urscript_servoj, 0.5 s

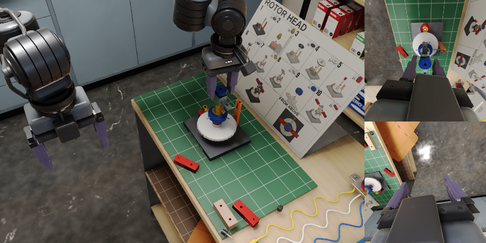R joints -17 7 -18 119 7 -101 12, 313 -168 1127, 0 0 -100, 0 -100 0, 94. L joints -26 0 -18 111 70 -81 116, 233 210 1042, 0 0 -100, 20 98 0, 42. Torso joints 785. Base. Camera 728 -167 1619, -58 31 -75, 48 88 0
servoj([-0.2945, 0.1246, -0.3137, 2.0838, 0.1210, -1.7671, 0.2174]) # right
rq_move(0) # right
servoj([-0.4473, -0.0038, -0.3215, 1.9402, 1.2156, -1.4199, 2.0199]) # left
rq_move(140) # left
set_torso([0.785])
set_base([0.000, 0.000, 0.0000])

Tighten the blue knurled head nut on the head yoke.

servoj([-0.4422, -0.0077, -0.3204, 1.9368, 1.2333, -1.4210, 2.3758]) # left
rq_move(187) # left
set_base([0.000, 0.000, 0.0001])
